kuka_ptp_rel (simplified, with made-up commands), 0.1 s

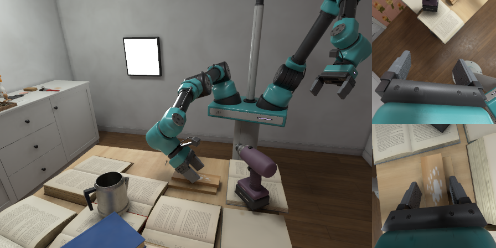R joints -6 84 22 26 80 82, 831 -33 86, -11 70 -70, 99 16 1, 64. L joints 10 7 117 25 24 99, 523 355 343, 57 -36 -74, -66 -74 -15, 94. Camera 1442 225 572, -82 -40 -40, -43 90 -2

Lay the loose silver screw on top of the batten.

R: PTP_REL {A1 0.33, A2 -1.90, A3 2.78, A4 1.20, A5 -2.11, A6 0.05}
